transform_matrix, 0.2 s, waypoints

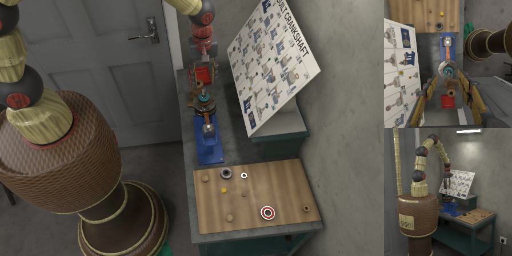R 587 -14 326, -1 -1 -100, -96 28 1, 58. Base. Camera 302 -709 1096, 17 55 -82, 92 -39 -7
matrix: -0.282 -0.959 -0.013 0.587 -0.959 0.282 -0.009 -0.014 0.012 0.010 -1.000 0.326; gripper: 0.058
base: 0.000 0.000 0.000

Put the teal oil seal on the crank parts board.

matrix: -0.282 -0.959 -0.010 0.589 -0.959 0.282 -0.001 -0.001 0.004 0.010 -1.000 0.282
